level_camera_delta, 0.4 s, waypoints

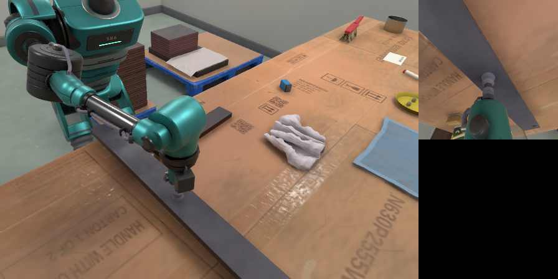R -22 477 408, 0 100 0, 91 0 41, 0. Camera 522, 5 63 78, 100 -9 0

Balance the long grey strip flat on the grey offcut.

R504469544500526500500
